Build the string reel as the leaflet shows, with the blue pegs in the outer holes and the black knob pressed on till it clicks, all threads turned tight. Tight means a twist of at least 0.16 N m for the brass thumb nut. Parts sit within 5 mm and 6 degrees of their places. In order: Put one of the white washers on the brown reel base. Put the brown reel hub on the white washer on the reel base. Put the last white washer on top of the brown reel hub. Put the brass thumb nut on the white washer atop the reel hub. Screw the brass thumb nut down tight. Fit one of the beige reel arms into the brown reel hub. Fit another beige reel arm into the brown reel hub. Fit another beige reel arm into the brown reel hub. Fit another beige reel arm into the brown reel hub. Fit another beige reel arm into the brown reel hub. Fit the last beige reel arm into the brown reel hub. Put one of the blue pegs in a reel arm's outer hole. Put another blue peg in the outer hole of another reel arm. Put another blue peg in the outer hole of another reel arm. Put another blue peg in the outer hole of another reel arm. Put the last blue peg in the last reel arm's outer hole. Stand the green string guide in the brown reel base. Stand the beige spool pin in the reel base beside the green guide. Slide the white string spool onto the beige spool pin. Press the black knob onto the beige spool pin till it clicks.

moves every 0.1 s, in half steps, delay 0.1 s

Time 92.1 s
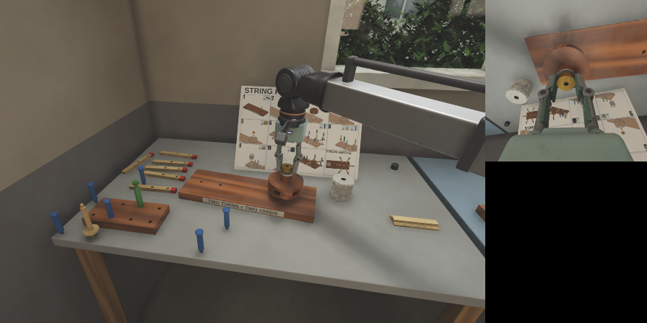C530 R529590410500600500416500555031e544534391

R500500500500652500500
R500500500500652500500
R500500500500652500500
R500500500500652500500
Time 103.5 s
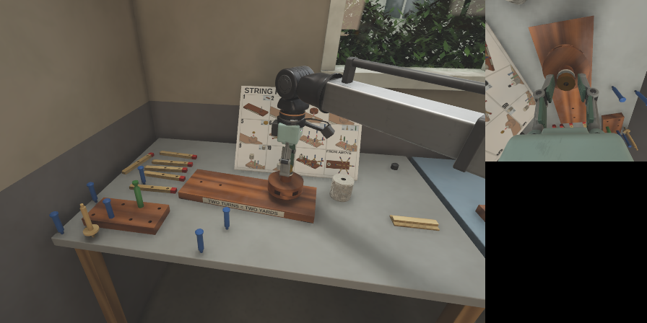C530 R529591410500600500462500407042e544535391

R509448502500492500500
R519436503500478500496
R534444507500446500500
R547458511500414500494
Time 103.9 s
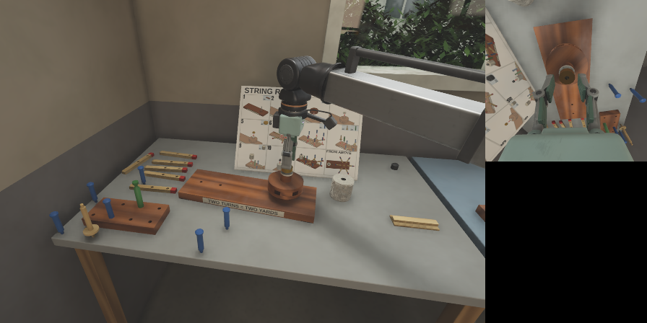C530 R530584411500600500466500406042e545529391

R553480513500388500500
R552492515500374500500
R549498512500368500500
R546502512500366500497
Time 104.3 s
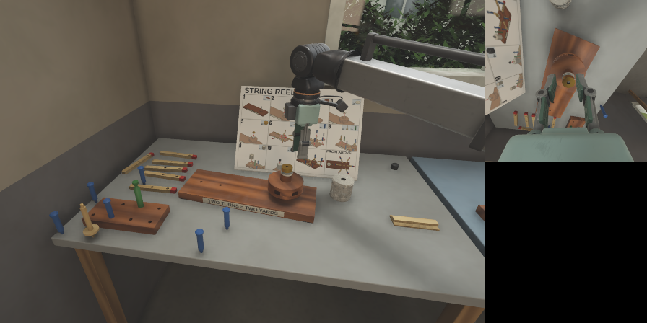C530 R539579413500600500528500404036e554524393

R546504512500366500500
R546506512500366500500
R544506511500366500500
R547506511500366500500
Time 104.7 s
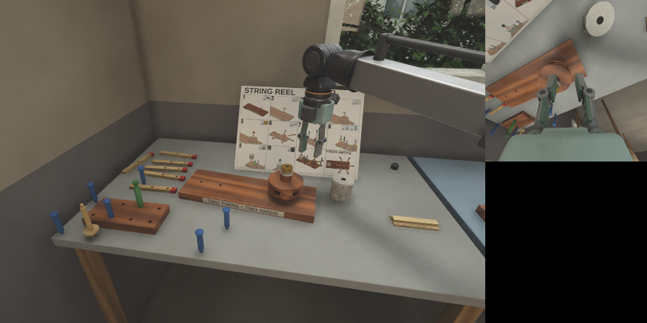C530 R545579414500600500580500441033e559525394

R546508512500366500500
R544508511501366499500
R544510511501366499500
R547508511501366499500
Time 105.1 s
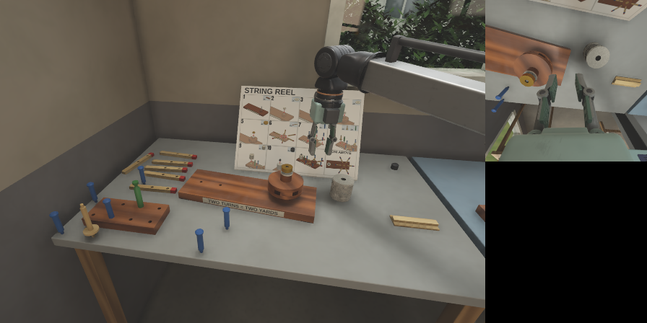C530 R553580416500600500599500511033e566526395

R549510512499366499500
R549510512499370499500
R551512512499384499500
R553512513500402500500
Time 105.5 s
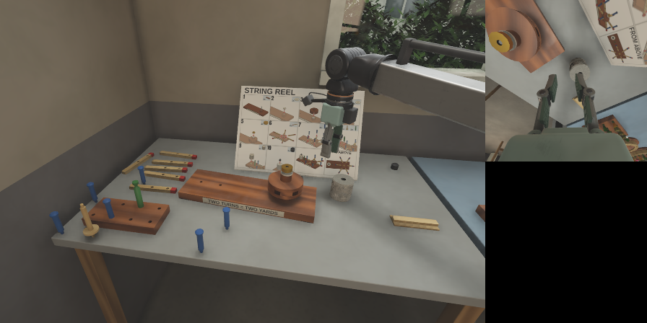C530 R560582418500600500566500576033e573527396

R550510513500432500500
R540508510500460500500
R527506506500482500500
hold
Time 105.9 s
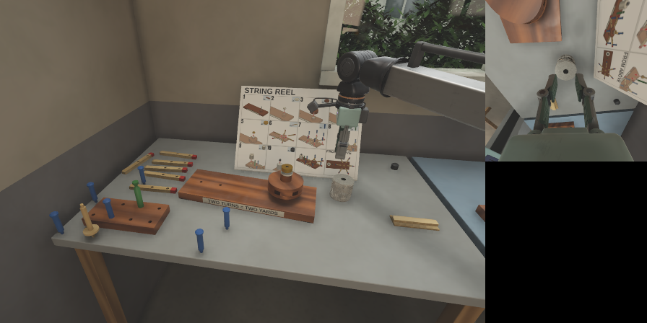C530 R569584420500600500525500597033e581529398

hold
hold
hold
B502500500
B507500500
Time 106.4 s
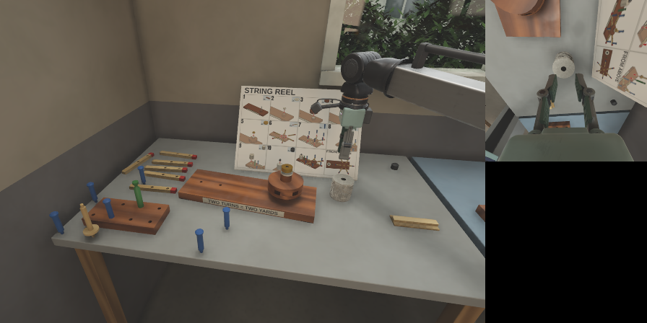C530 R570584420500600500523500597033e581529398

B515500500
B524499500
B532499500
B540499500
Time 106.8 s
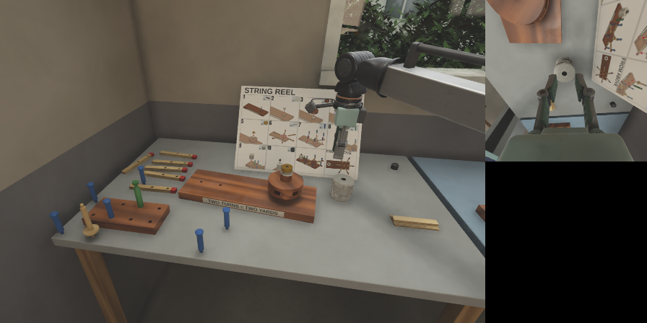C530 R565584421500600500523500597033e576529399

B547499500
B553499500
B559499500
B564498500
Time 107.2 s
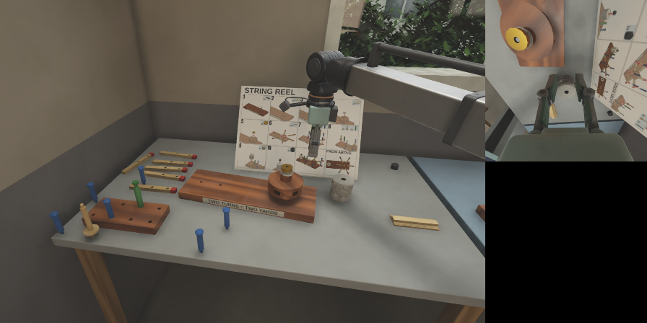C530 R547584425500600500523500597033e558529402

B568498500
B571499499
B573499499
B574498500
